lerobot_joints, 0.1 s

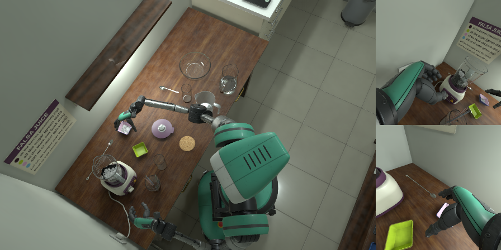R joints 45 41 -13 55 73 -60 -2, 637 -406 117, 7 52 -85, 99 -15 -1, 96, tips 15 -12 123, 21 104 125, 4 106 126, -12 107 121, -28 104 102. L joints 23 16 -10 127 30 -74 68, 527 78 304, 29 -79 -54, -94 -34 0, 38, tips 15 -20 124, 21 -73 126, 4 -74 126, -13 -74 122, -28 -76 110. Torso joints 268. Base. Camera 237 266 1794, 1 -37 -93, -100 6 -4
{"right_j1.pos": 45.3, "right_j2.pos": 41.2, "right_j3.pos": -13.3, "right_j4.pos": 55.0, "right_j5.pos": 72.8, "right_j6.pos": -60.1, "right_j7.pos": -2.0, "right_grip.pos": 100, "right_thumb_x.pos": 15.3, "right_thumb_y.pos": -11.9, "right_thumb_z.pos": 123.1, "right_index_x.pos": 20.6, "right_index_y.pos": 103.8, "right_index_z.pos": 124.8, "right_middle_x.pos": 4.2, "right_middle_y.pos": 106.4, "right_middle_z.pos": 125.5, "right_ring_x.pos": -12.2, "right_ring_y.pos": 107.2, "right_ring_z.pos": 121.5, "right_little_x.pos": -28.0, "right_little_y.pos": 104.4, "right_little_z.pos": 102.0, "left_j1.pos": 23.5, "left_j2.pos": 16.4, "left_j3.pos": -9.9, "left_j4.pos": 126.6, "left_j5.pos": 29.6, "left_j6.pos": -74.0, "left_j7.pos": 67.8, "left_grip.pos": 40, "left_thumb_x.pos": 15.4, "left_thumb_y.pos": -20.4, "left_thumb_z.pos": 124.1, "left_index_x.pos": 21.2, "left_index_y.pos": -73.2, "left_index_z.pos": 125.7, "left_middle_x.pos": 3.6, "left_middle_y.pos": -73.8, "left_middle_z.pos": 125.5, "left_ring_x.pos": -12.5, "left_ring_y.pos": -73.9, "left_ring_z.pos": 121.5, "left_little_x.pos": -27.9, "left_little_y.pos": -75.7, "left_little_z.pos": 109.7, "t1.pos": 268.0, "forward.pos": 0.0, "left.pos": 0.0, "turn_left.pos": 0.0}

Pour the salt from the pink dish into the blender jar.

{"right_j1.pos": 45.2, "right_j2.pos": 40.6, "right_j3.pos": -14.0, "right_j4.pos": 52.6, "right_j5.pos": 67.4, "right_j6.pos": -54.0, "right_j7.pos": 5.2, "right_grip.pos": 100, "right_thumb_x.pos": 15.4, "right_thumb_y.pos": -11.9, "right_thumb_z.pos": 123.2, "right_index_x.pos": 20.5, "right_index_y.pos": 105.2, "right_index_z.pos": 124.5, "right_middle_x.pos": 4.3, "right_middle_y.pos": 106.0, "right_middle_z.pos": 125.4, "right_ring_x.pos": -12.1, "right_ring_y.pos": 107.1, "right_ring_z.pos": 121.5, "right_little_x.pos": -27.9, "right_little_y.pos": 104.5, "right_little_z.pos": 102.0, "left_j1.pos": 23.5, "left_j2.pos": 16.4, "left_j3.pos": -9.9, "left_j4.pos": 126.6, "left_j5.pos": 29.6, "left_j6.pos": -74.0, "left_j7.pos": 67.8, "left_grip.pos": 40, "left_thumb_x.pos": 15.4, "left_thumb_y.pos": -20.0, "left_thumb_z.pos": 124.1, "left_index_x.pos": 21.1, "left_index_y.pos": -73.3, "left_index_z.pos": 125.7, "left_middle_x.pos": 3.6, "left_middle_y.pos": -73.9, "left_middle_z.pos": 125.5, "left_ring_x.pos": -12.5, "left_ring_y.pos": -73.5, "left_ring_z.pos": 121.5, "left_little_x.pos": -27.8, "left_little_y.pos": -75.9, "left_little_z.pos": 109.7, "t1.pos": 268.0, "forward.pos": 0.0, "left.pos": 0.0, "turn_left.pos": 0.0}
